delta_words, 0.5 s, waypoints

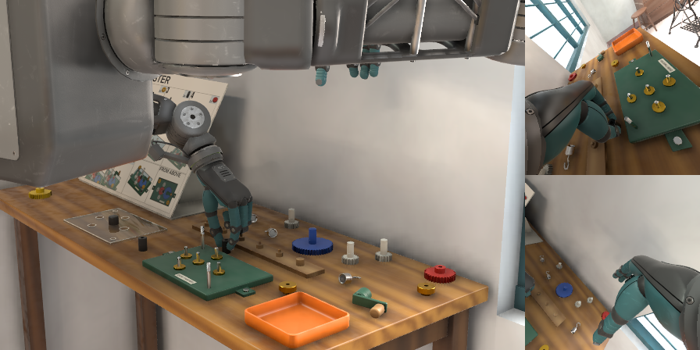R 117 144 1198, 0 100 0, 56 0 83, 96, tips 15 -12 123, 21 106 124, 4 106 125, -13 107 122. L -69 456 1326, -1 100 0, -76 0 65, 2, tips 15 -35 124, 16 -60 125, 6 -44 72, -10 -41 63. Base. Camera 1278, 0 24 97, 100 1 0

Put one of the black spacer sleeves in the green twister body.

R up 1 tipaway 0 L left 22 up 60 near 6 ccw 7 close 2t501487496i502513496m500500495r500499495 B500500500
